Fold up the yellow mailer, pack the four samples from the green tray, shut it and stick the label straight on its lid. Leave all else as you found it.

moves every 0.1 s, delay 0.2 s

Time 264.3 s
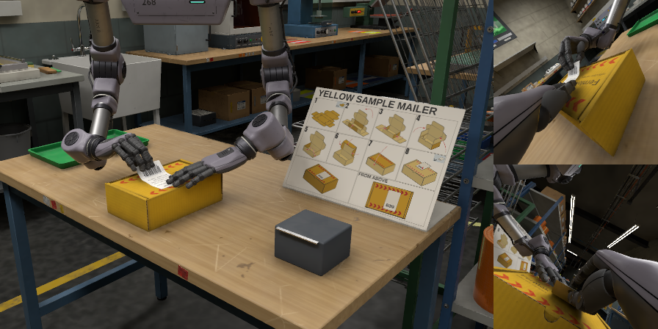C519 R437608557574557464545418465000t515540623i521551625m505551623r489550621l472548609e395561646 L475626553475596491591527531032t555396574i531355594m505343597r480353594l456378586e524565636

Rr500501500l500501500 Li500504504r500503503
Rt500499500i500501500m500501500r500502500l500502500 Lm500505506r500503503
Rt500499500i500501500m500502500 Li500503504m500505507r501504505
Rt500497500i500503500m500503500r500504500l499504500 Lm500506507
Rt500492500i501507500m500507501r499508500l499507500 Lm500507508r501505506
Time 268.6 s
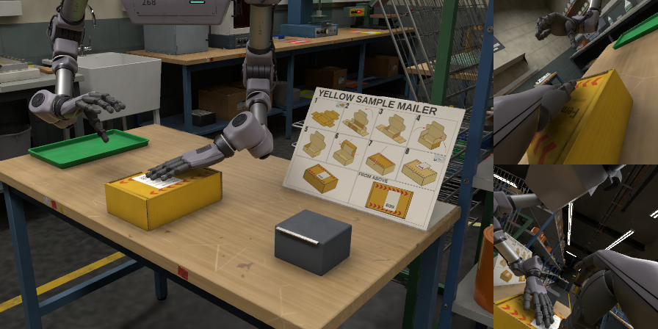C519 R412585576574556464545418465096t515488623i526606624m505606626r484607622l461599605e361534663 L461626563472596494594528518030t555396574i530356597m505345601r480355597l456378586e509563641

Lr501503503
Li500500499m500510510
Li500501500r501504503
Li500502501m500511510
Li500502502m500511511r501504504
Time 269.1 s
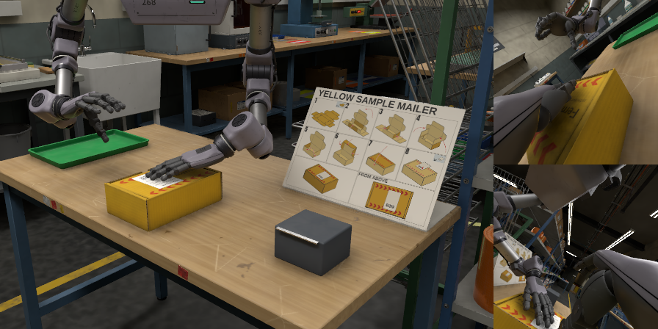C519 R412585576574557464545418465096t515488623i526606624m505606626r484607622l461599605e361534663 L461626563472596494594528518030t555396574i530356596m505346601r480355597l456378586e509563641

Li500501501r500502503
Li500500501r500501502
Lm500511511r500502503
Li500501502r501504504
Li500502503
Lm500511512
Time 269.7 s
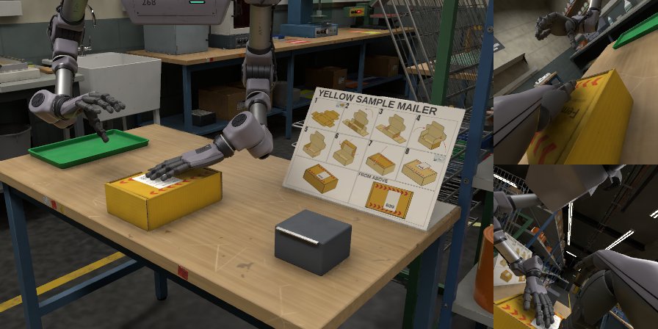C519 R412585576574557464545418465096t515488623i526606624m505606626r484607622l461599605e361534663 L461626563472596494594528518030t555396574i530356596m505346601r480355597l456378586e509563641

Li500502502m500512512r501504505
Li500503503r501505505
Lr501504505
Li500501501m500511511r501503504
Lr501504504
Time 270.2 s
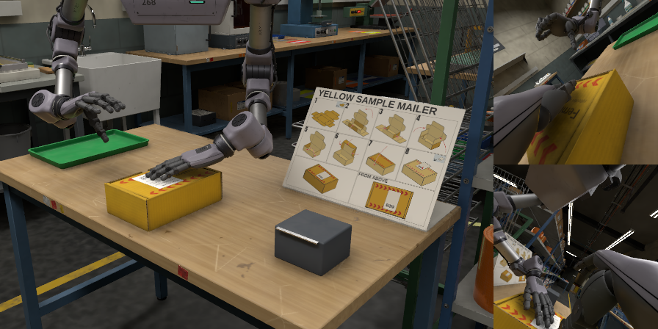C519 R412585576574557464545418465096t515488623i526606624m505606626r484607622l461599605e361534663 L461626563472596494594529518029t555396574i530357598m505347602r480356598l456378586e509563641

Li500501500r501503503
hold
hold
hold
Li500500501
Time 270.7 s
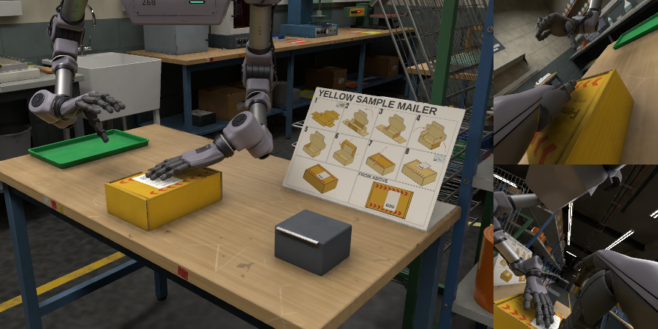C519 R412585576574557464545418465096t515488623i526606624m505606626r484607622l461599605e361534663 L461626563472596494594529518029t555396574i530358597m505346602r480356598l456378586e509563641

Lr501503504
hold
Lr501502503
hold
hold
Lr500502502
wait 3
Lr501503503
hold
Lm500512512
hold
hold
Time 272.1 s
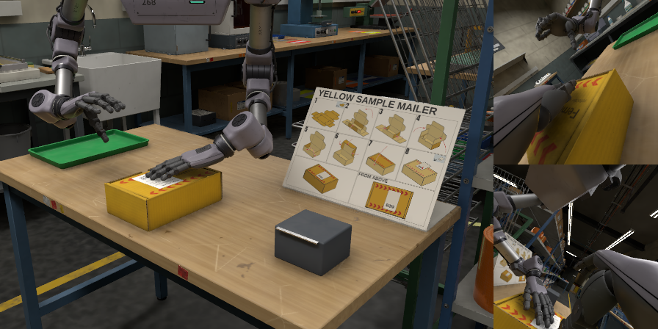C519 R412585576574557464545418465096t515488623i526606624m505606626r484607622l461599605e361534663 L461626563472596494594528518029t555396574i530357597m505346602r480356598l456378586e509563641

hold
L500486504
L502466506r501502503
L508456511m500510508r500499500
L515457516i500500499m500495495r500498498
R501500500 L520461522m500491492
L522465526i500499499m500490491r500498497
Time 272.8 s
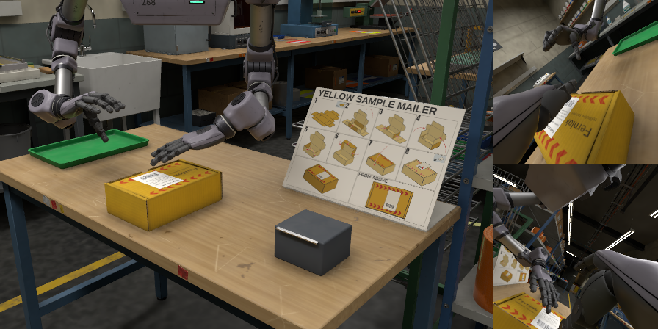C519 R412585576574557464545418465096t515488623i526606624m505606626r484607622l461599605e360534663 L463612567476597495595525518023t555396574i530357598m505359614r480356599l456378586e510561645

L524466528m500494493r500497497
L523469526
L514480516r500497497
L504493506m500499499r500498497
hold
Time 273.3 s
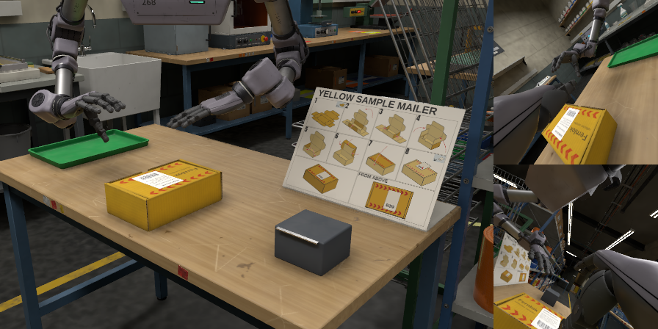C519 R412585576574556464545418465096t515488623i526606624m505606626r484607622l461599605e360534663 L475594580476597495595524518029t555396574i530357597m505348602r480355598l456378586e535548656

hold
Lr500499498
Lr500499498
Lr500498497
Lr500498497
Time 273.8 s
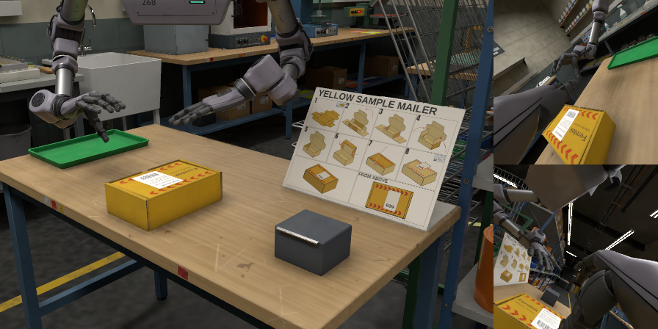C519 R412585576574557464545418465096t515488623i526606624m505606626r484607622l461599605e361534663 L475594580476597495595524518029t555396574i530357597m505347602r480357600l456378586e538546656

hold
hold
hold
hold
hold
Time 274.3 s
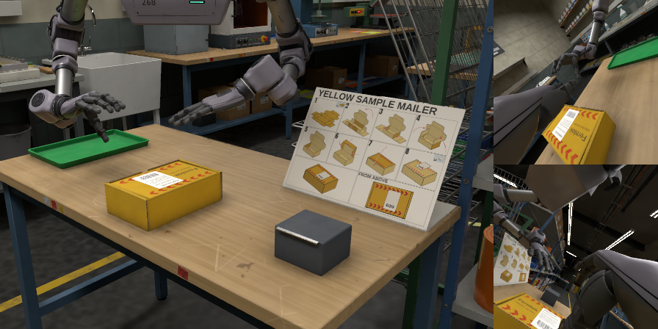C519 R412585576574557464545418465096t515488623i526606624m505606626r484607622l461599605e361534663 L475594580476597495595524518029t555396574i530357597m505347602r480358601l456378586e538546656

hold
hold
hold
hold
hold
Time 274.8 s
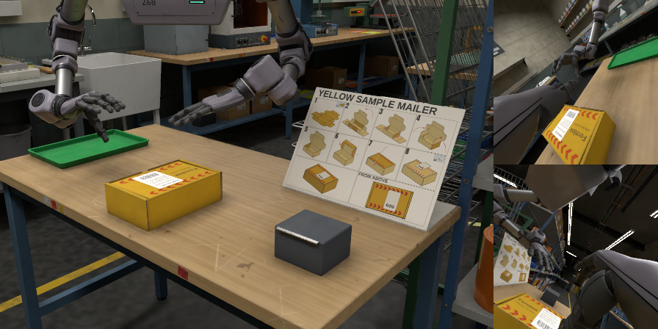C519 R412585576574557464545418465096t515488623i526606624m505606626r484607622l461599605e361534663 L475594580476597495595524518029t555396574i530357597m505347602r480358601l456378586e538546656

done
